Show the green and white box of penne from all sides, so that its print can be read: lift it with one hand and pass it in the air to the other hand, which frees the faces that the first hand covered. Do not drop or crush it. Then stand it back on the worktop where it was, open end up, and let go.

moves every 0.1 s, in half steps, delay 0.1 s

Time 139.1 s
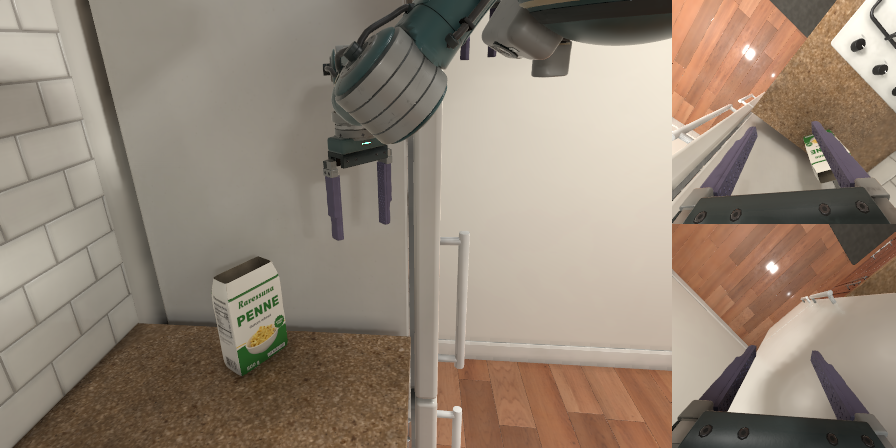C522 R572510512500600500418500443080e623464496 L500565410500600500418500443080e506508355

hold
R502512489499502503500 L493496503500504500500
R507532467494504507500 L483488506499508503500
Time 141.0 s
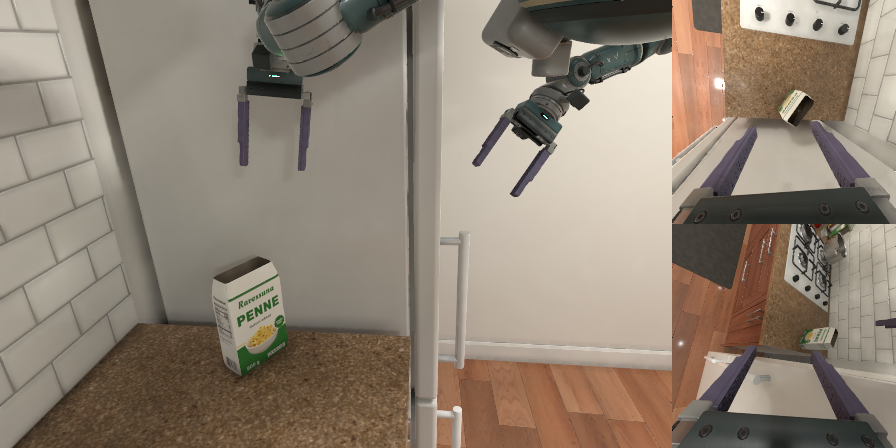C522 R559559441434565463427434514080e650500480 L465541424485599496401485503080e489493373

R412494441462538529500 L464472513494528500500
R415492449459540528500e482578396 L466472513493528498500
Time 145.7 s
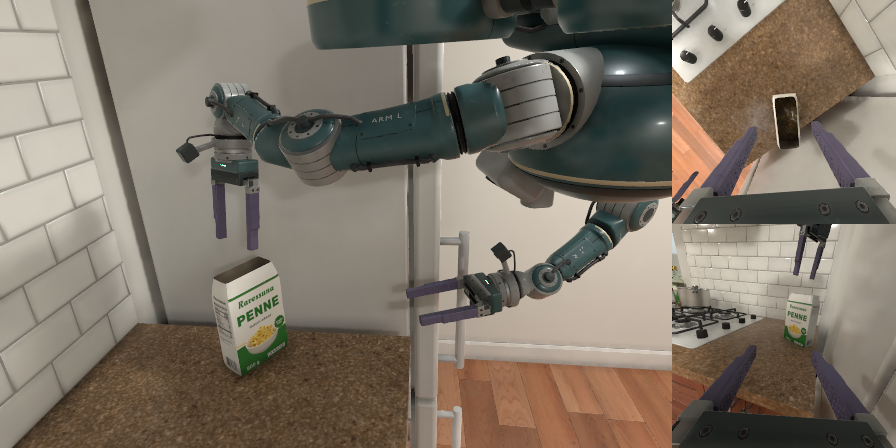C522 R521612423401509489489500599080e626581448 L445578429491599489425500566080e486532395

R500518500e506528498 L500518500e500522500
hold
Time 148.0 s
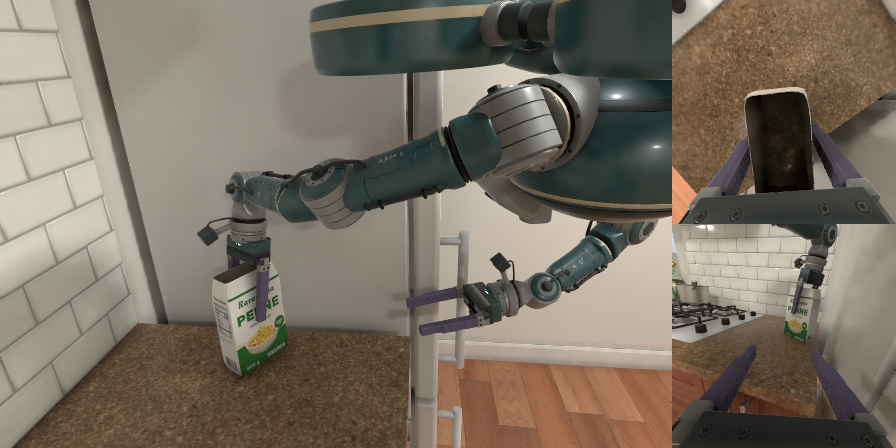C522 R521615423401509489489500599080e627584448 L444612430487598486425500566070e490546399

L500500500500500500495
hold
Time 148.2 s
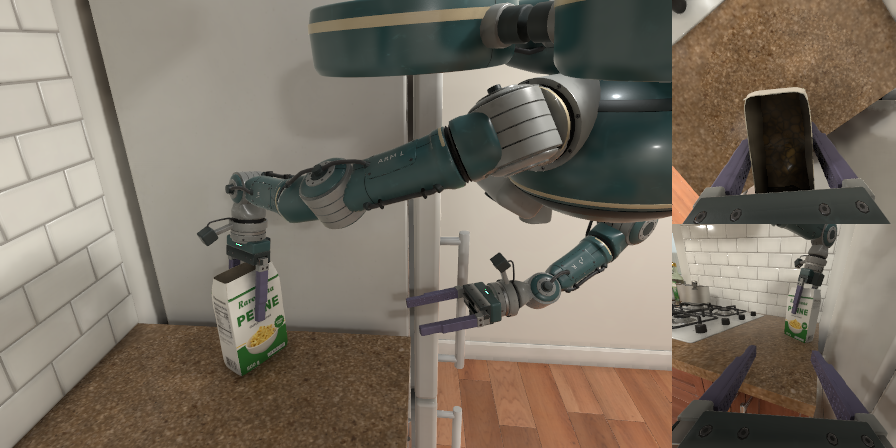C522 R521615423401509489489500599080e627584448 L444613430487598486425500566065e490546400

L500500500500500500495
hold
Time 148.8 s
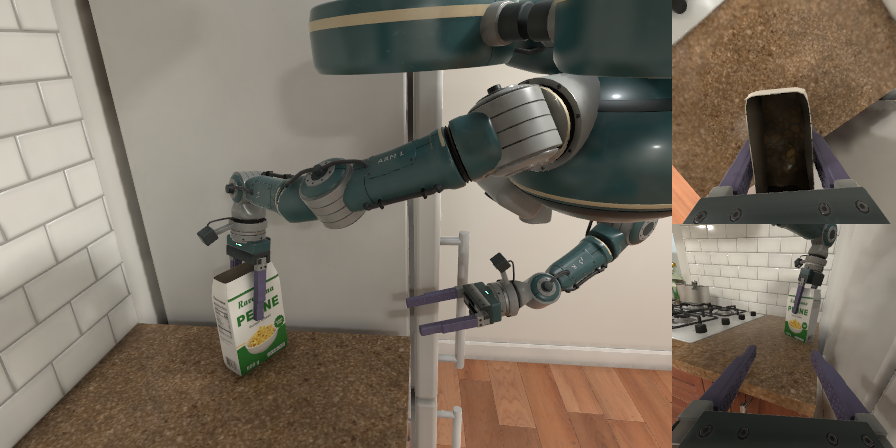C522 R521615423401509489489500599080e627584448 L444612430487598485425500566055e490546400

L522500496500510500500
L538500492500516500500
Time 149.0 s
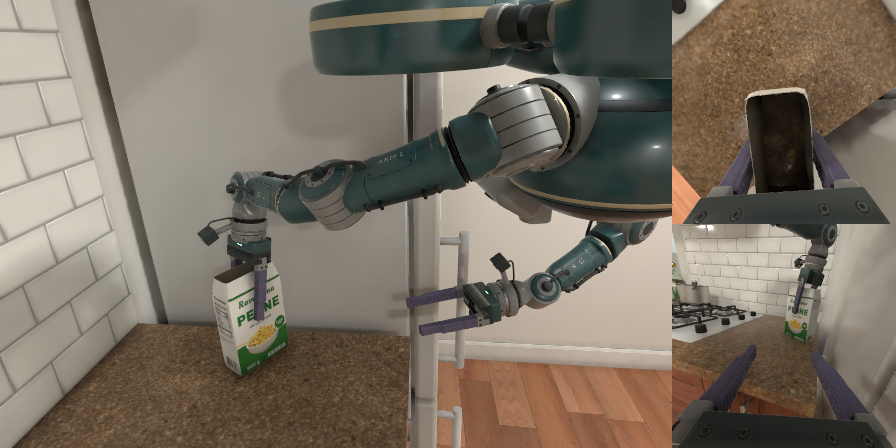C522 R521615423401509489489500599080e627584448 L445612430487598486426500567055e490547399

L547500489500520500500
L559500486500524500500
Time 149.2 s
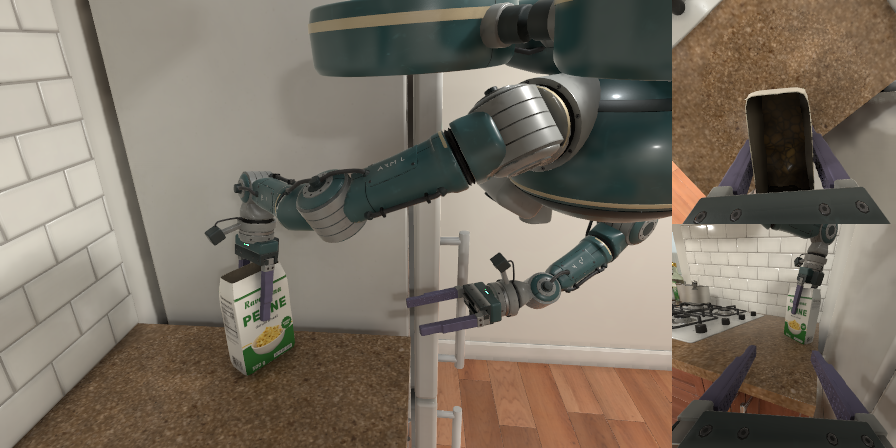C522 R521615423401509489489500599080e627584448 L449612429486598487430500571055e490549394

L567500485499528498500
L574500485497532499500
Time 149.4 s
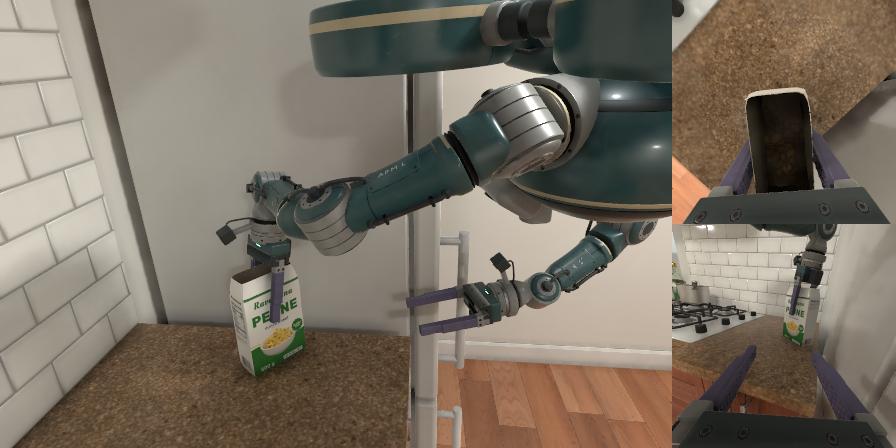C522 R521615423401509489489500599080e627584448 L456612428484598489438499579055e489551384

L574500485497532499500
L574500485500532500500
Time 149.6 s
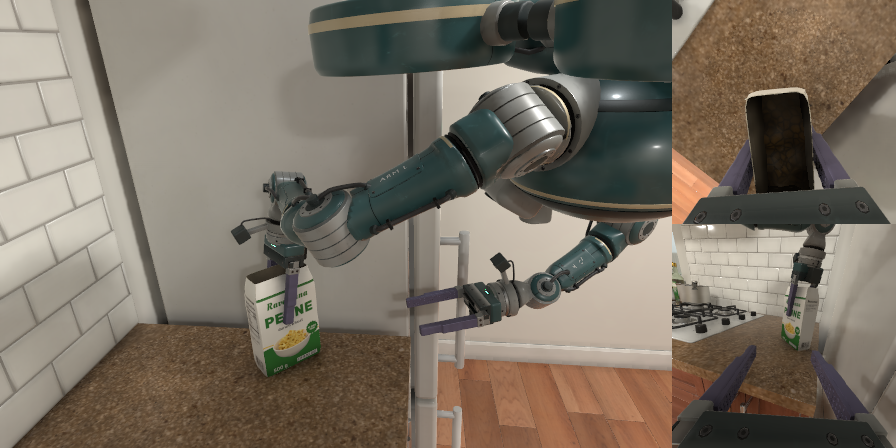C522 R521615423401509489489500599080e627584448 L461612427484598489445500583055e489552381

L574500485500532500500
L574502485499530498500
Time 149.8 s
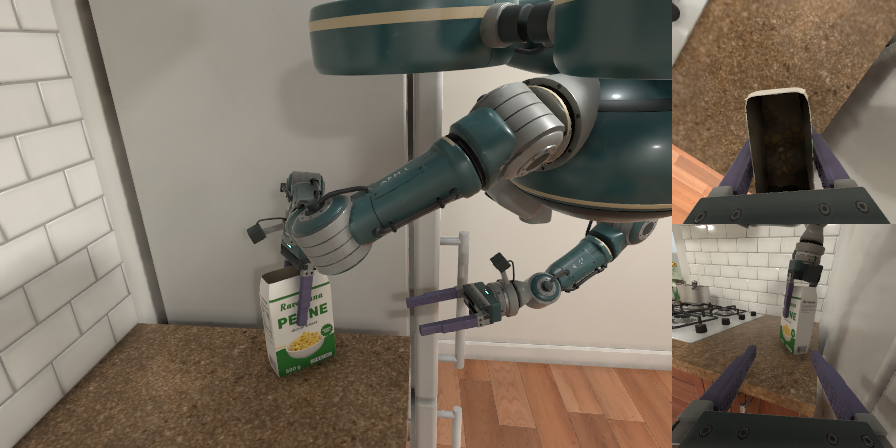C522 R521615423401509489489500599080e627584448 L468612425482598492454499589055e489552377

L572502486497530499500
L572500486497530499500
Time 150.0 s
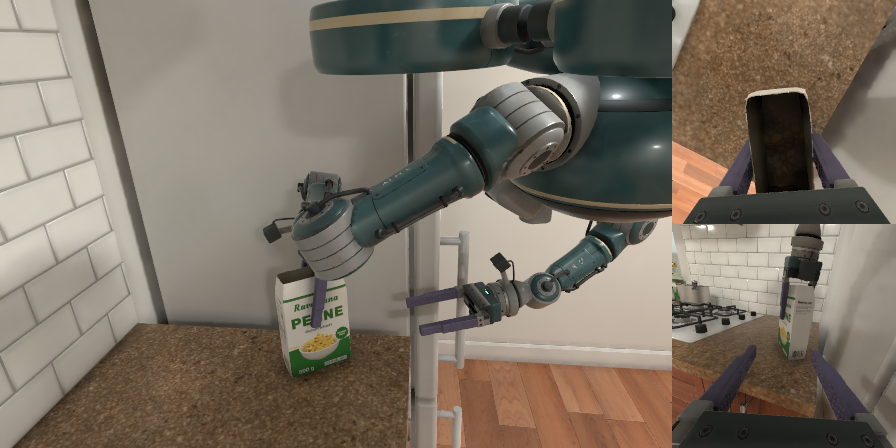C522 R521615423401509489489500599080e627584448 L475612424482598493463500593055e490552373

L572500486500530500500
L562500488500526500500
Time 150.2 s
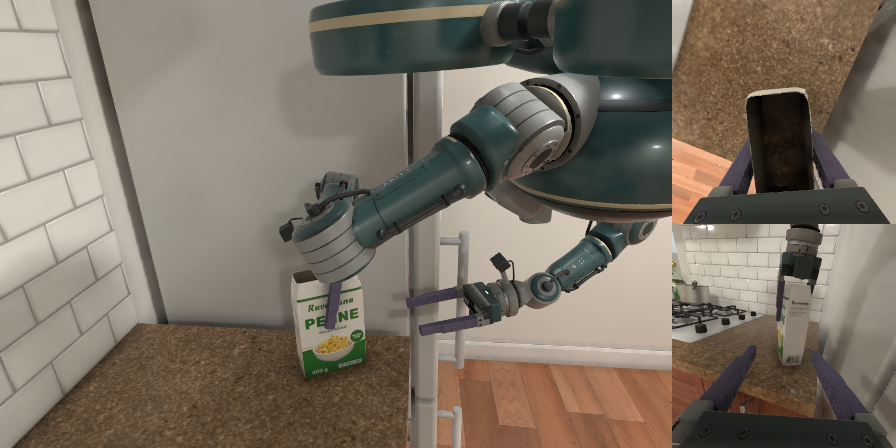C522 R521615423401509489489500599080e627584448 L484612422481598495475500597055e490552369

L551500489500522500500
L540500492498518501500
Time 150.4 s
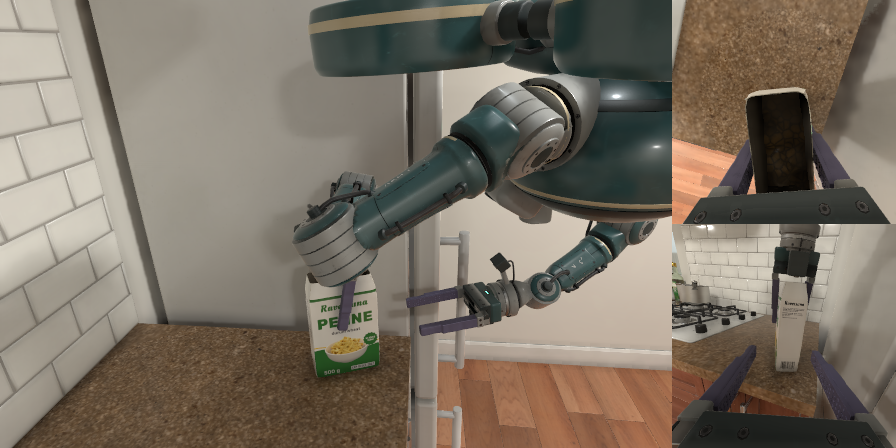C522 R521615423401509489489500599080e626584448 L489612421481598497483500599055e490552368

L529500493500512500500
L516500496500508500500
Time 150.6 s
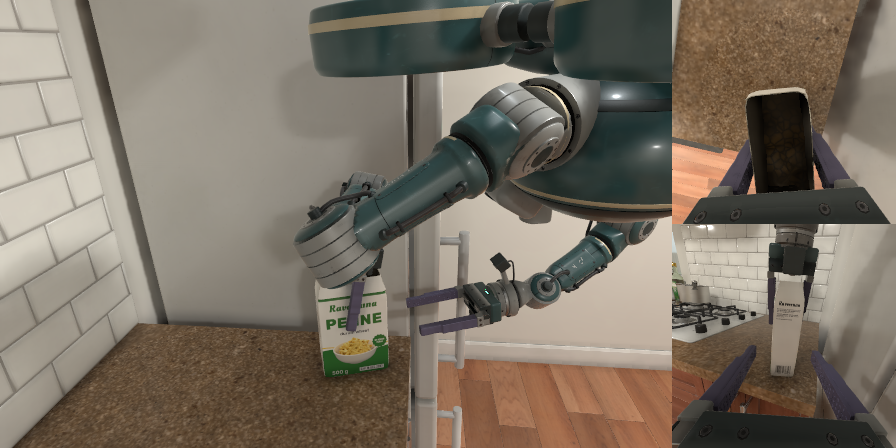C522 R521615423401509489489500599080e626584448 L493612420481598498488500599055e491552368

hold
hold
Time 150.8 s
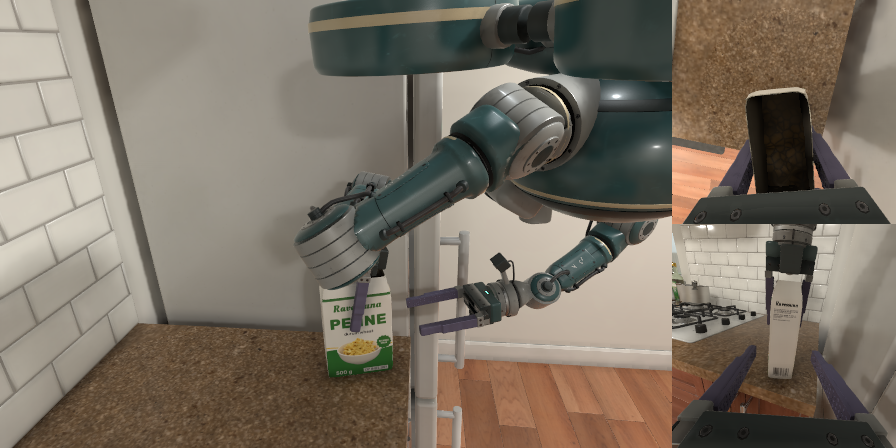C522 R521615423401509489489500599080e627584448 L493612420481598498489500599055e491552367

L500500500
hold
L500500500500500500513
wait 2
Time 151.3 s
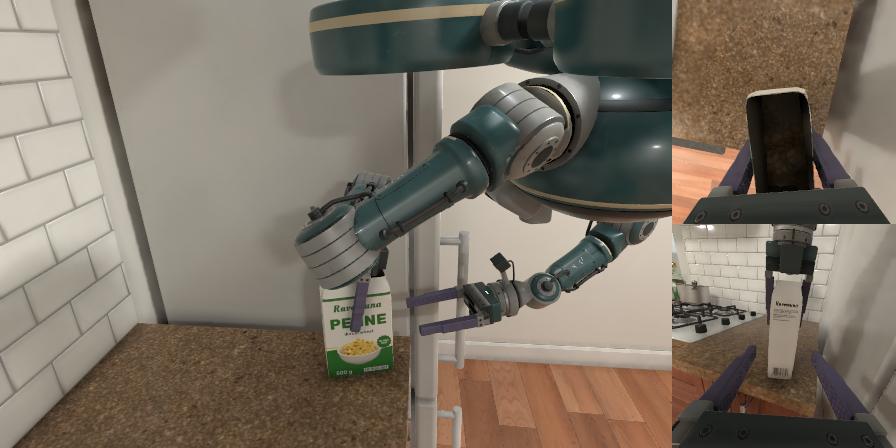C522 R521615423401509489489500599080e627584448 L493612420481598498489500599055e491552367

hold
hold
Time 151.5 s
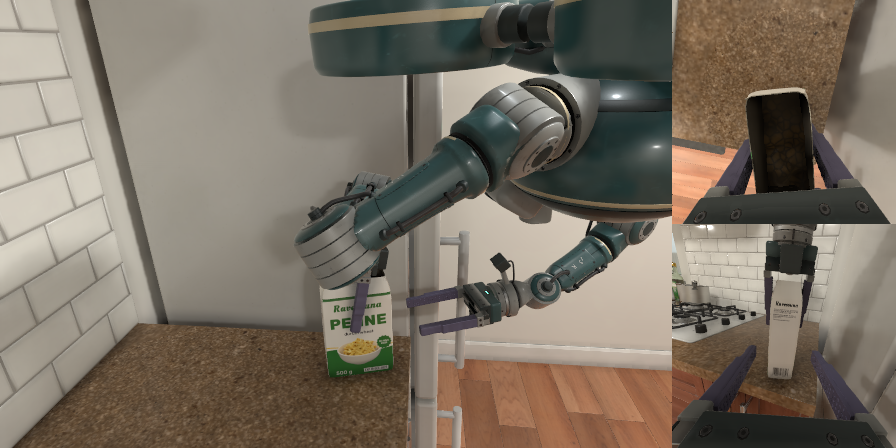C522 R521615423401509489489500599080e627584448 L493612420481598498489500599064e491552367

hold
L493494498500500500512
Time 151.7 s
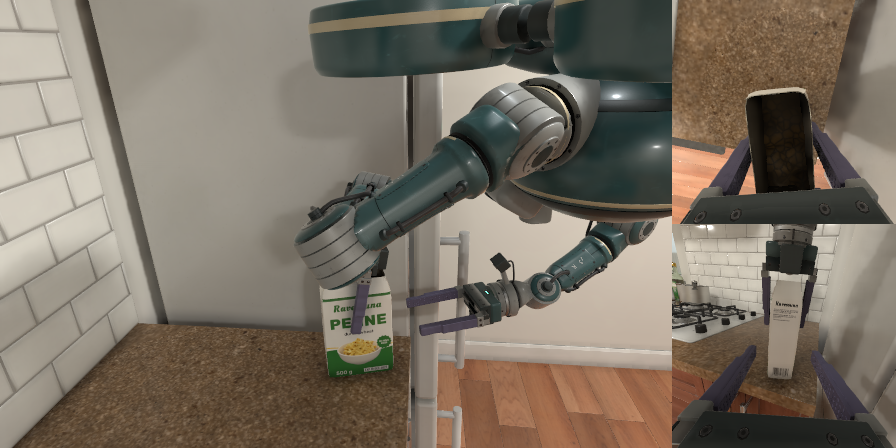C522 R521615423401509489489500599080e627584448 L493612420481598498489500599068e491552367

L480480497
L461464493
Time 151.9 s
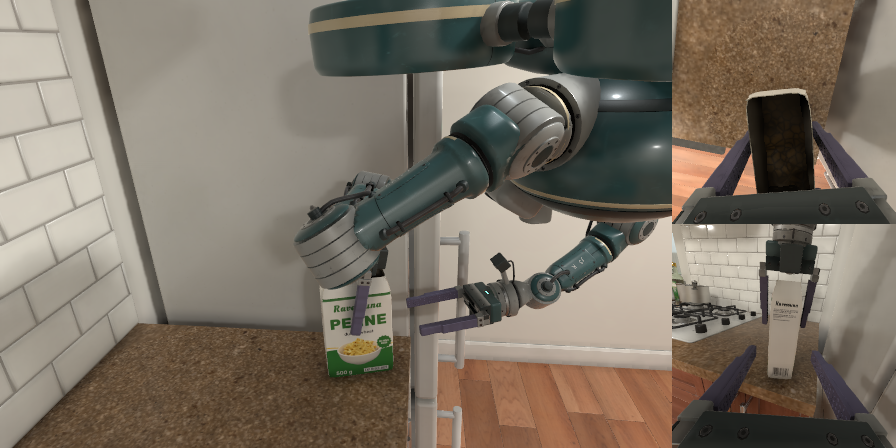C522 R521615423401509489489500599080e627584448 L492611420481598498489500599080e490551367

L448452492
L437444487501498497500
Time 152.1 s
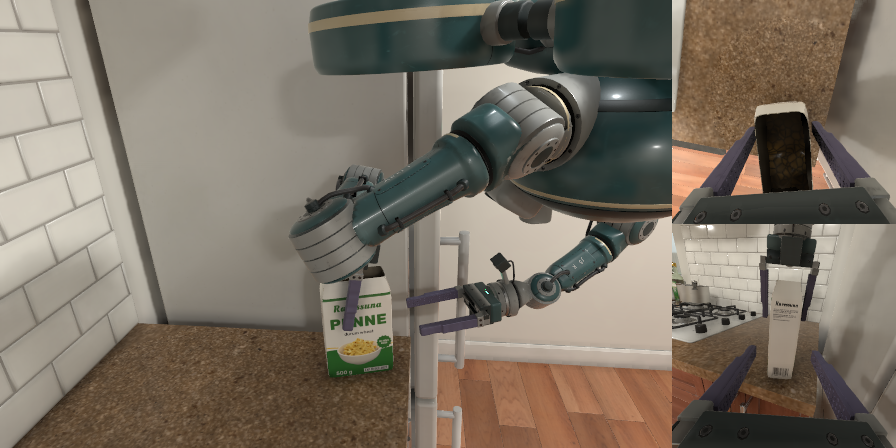C522 R521615423401509489489500599080e627584448 L489608419481598498489500599080e490549366

L430436484500496496500
L430436479501494491500
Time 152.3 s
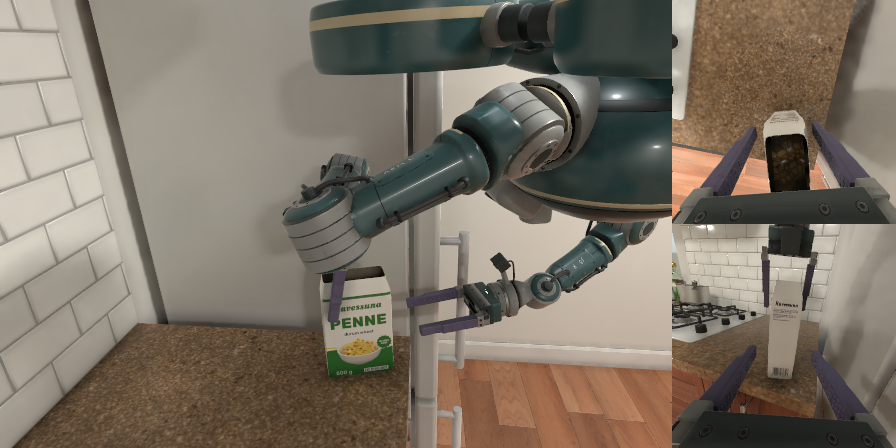C522 R521615423401509489489500599080e627584448 L482602418482598498489500599080e488545364

L437442481500494489500
L451452482500494489500
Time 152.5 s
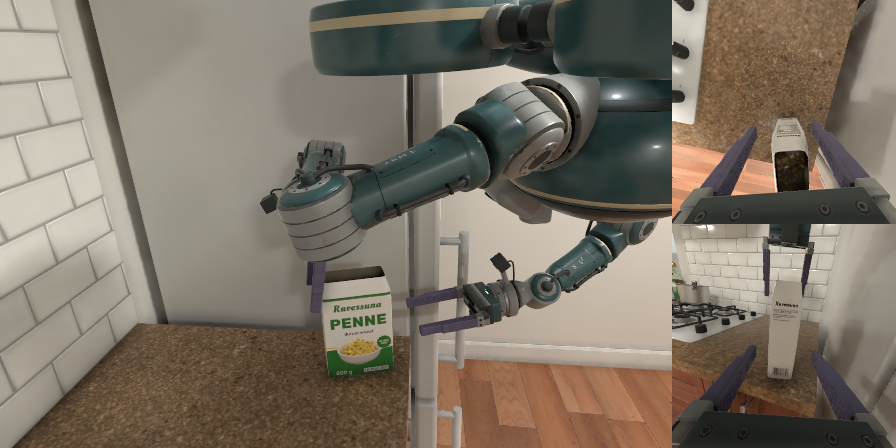C522 R521615423401509489489500599080e627584448 L474595416486599498486500599080e487539361

L462464484502496493500
L475476490500498496500
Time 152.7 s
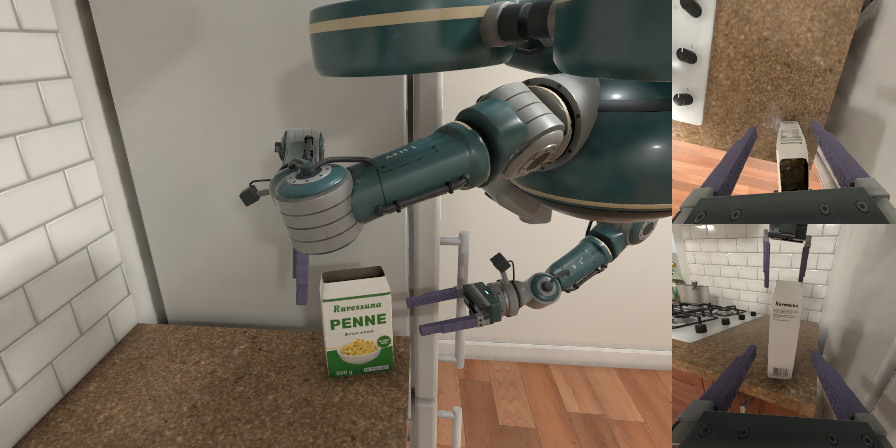C522 R521615423401509489489500599080e627584448 L470591414489599498484500599080e487537361

L487488494
hold
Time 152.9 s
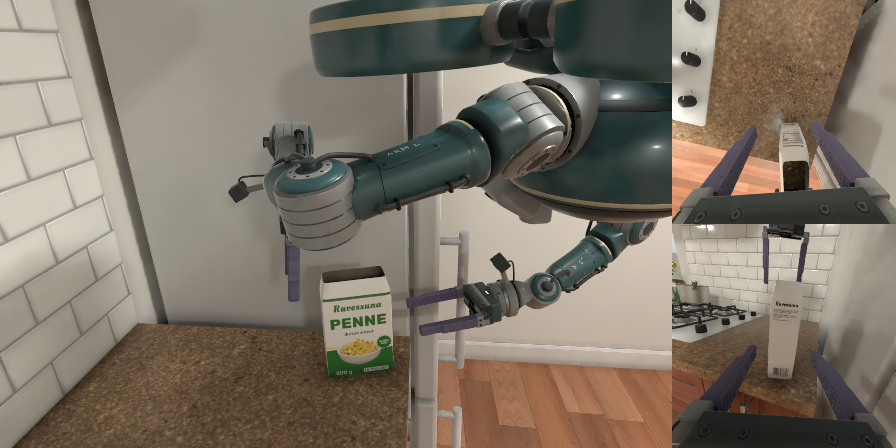C522 R521615423401509489489500599080e627584448 L469590413490599498484500599080e487536360

hold
hold
R485502499
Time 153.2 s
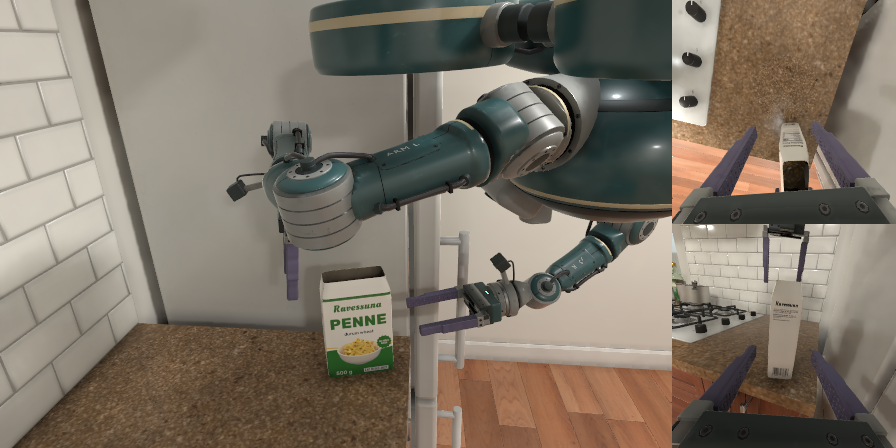C522 R521615423401509489489500599080e627584448 L469589413490599498484500599080e487536361

R469504497
R451504495
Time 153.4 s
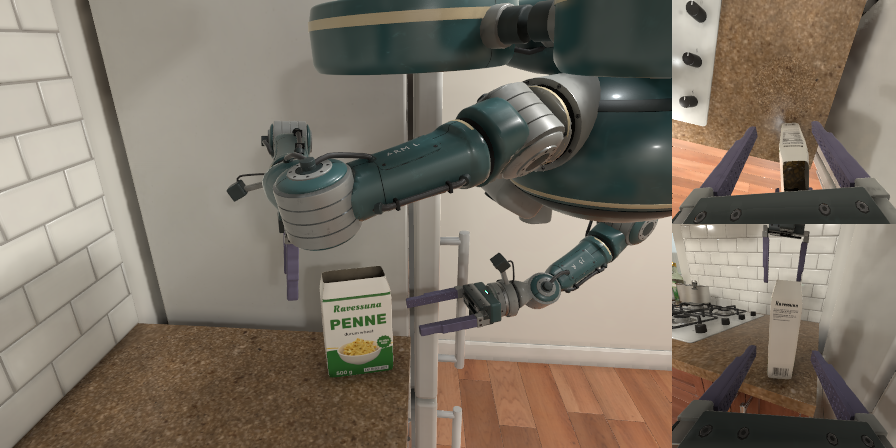C522 R520615423401509489489500599080e626584447 L469589413490599498484500599080e487536361

R443506491
R435506492
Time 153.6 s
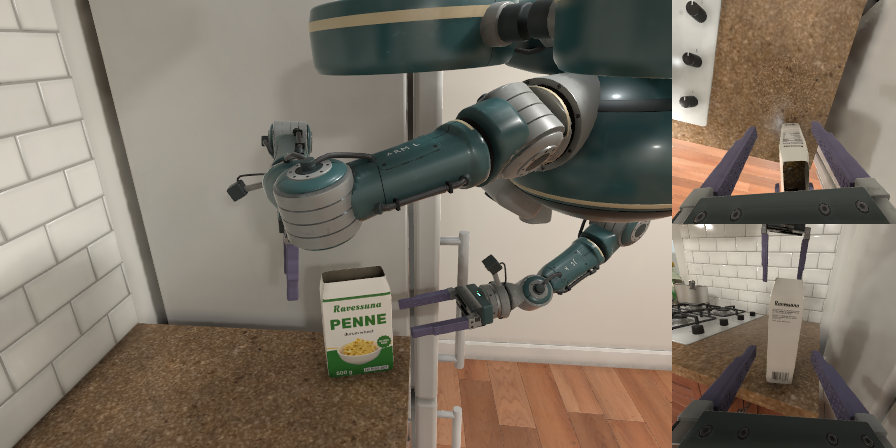C522 R515616423401509489489500599080e618584446 L469589413490599498484500599080e487536361

R433508491
R438508493
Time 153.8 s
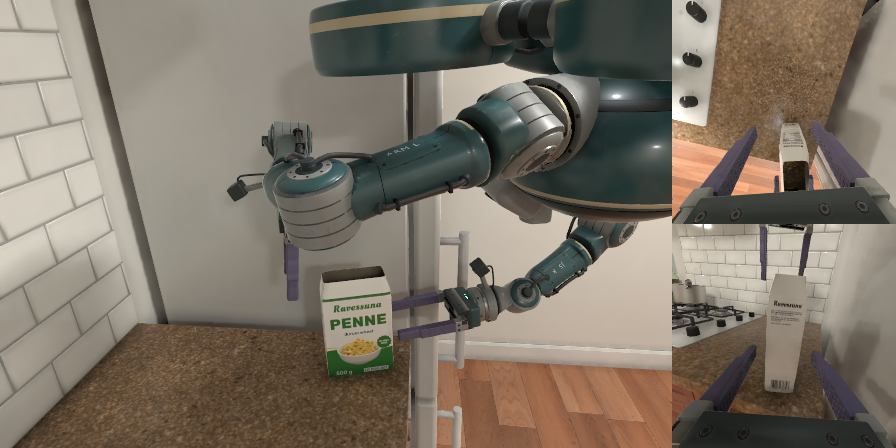C522 R510616422401508489489500599080e615584446 L469589413490599498484500599080e487536361

R449508494500500500495
R462506495
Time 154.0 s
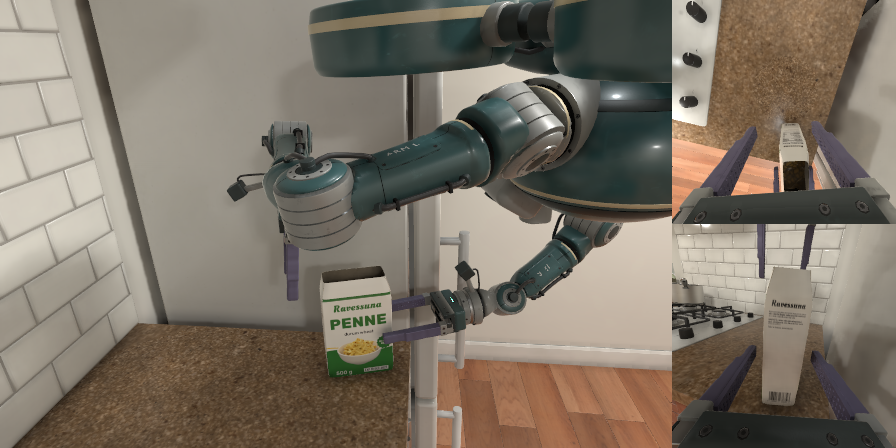C522 R504617421401508489489500599080e607582444 L469589413490599498484500599080e487536361

R473504495
R485502499
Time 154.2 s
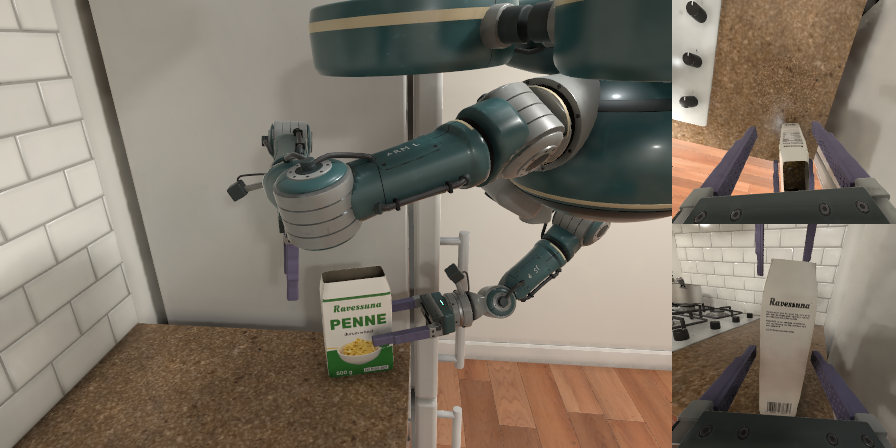C522 R499617421401508489489500599078e600580442 L469589413490599498484500599080e487536361

R494502500500500500495
hold
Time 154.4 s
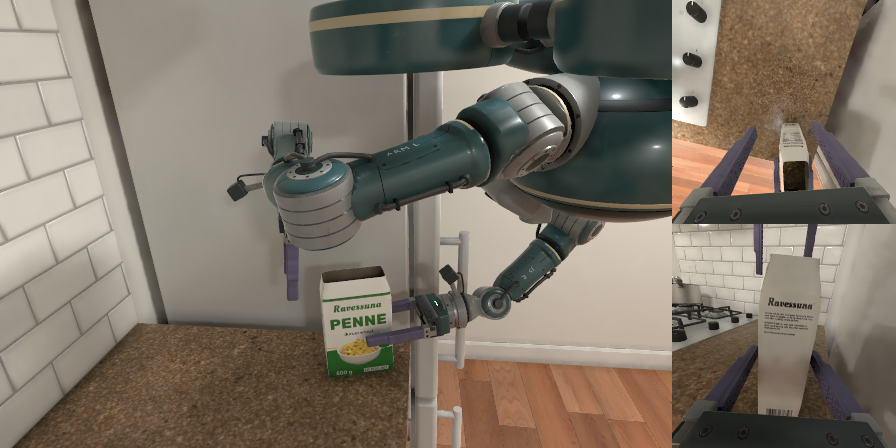C522 R498617420401508489489500599075e599579442 L469589413490599498484500599080e487536361

R500500500500500500495
hold
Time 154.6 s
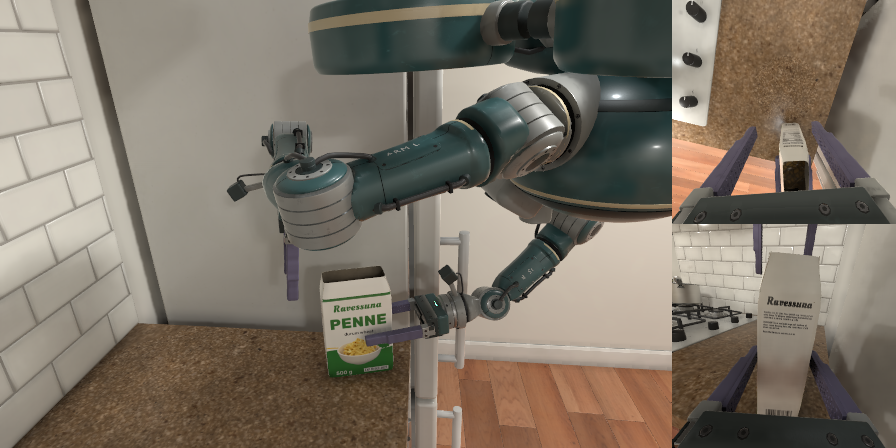C522 R497618421401508489489500599070e599579442 L469589413490599498484500599080e487536361

R500500500499500498495
hold
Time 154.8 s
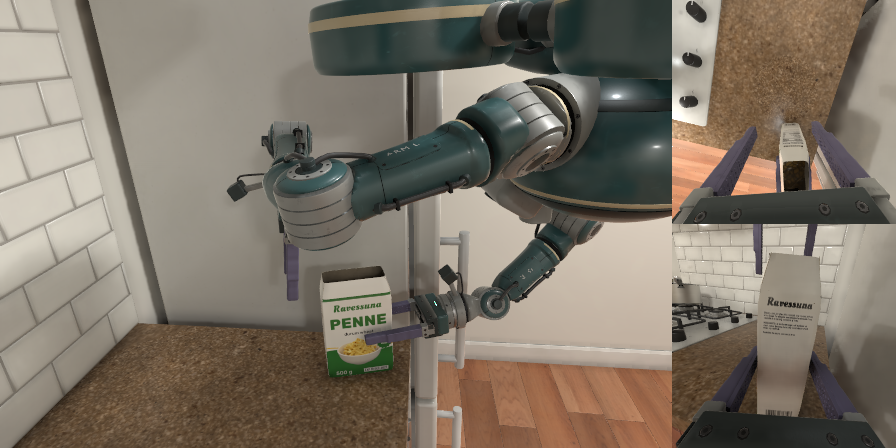C522 R497617421401508489489500599065e599579442 L469589413490599498484500599080e487536361

R500500500500500500495
hold
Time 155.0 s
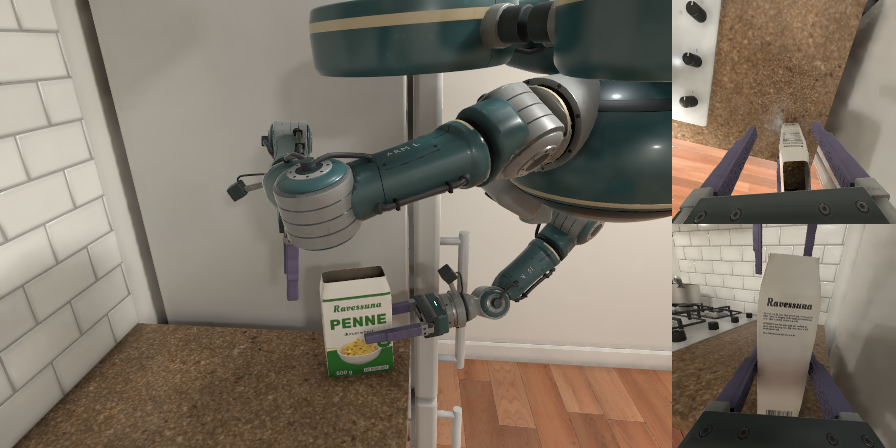C522 R497617421401509489489500599060e599579442 L469589413490599498484500599080e487536361

R501500502502500499495
hold
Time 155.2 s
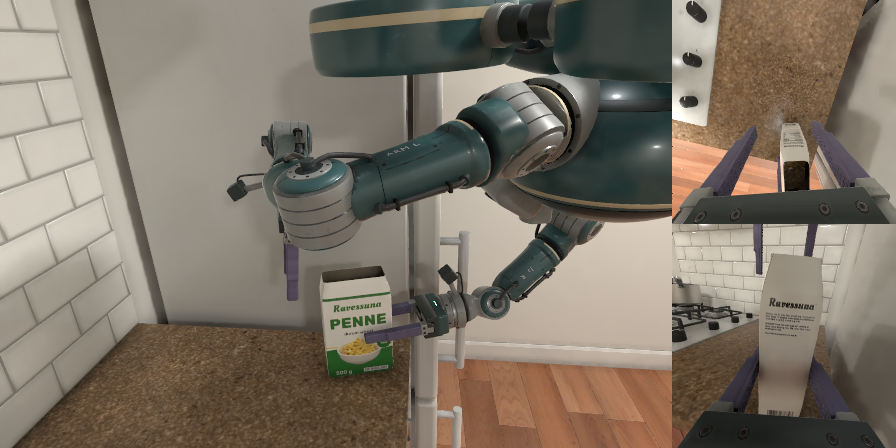C522 R497617420401508489489500599055e599579442 L469589413490599498484500599080e487536361

R501500502500500500495
hold
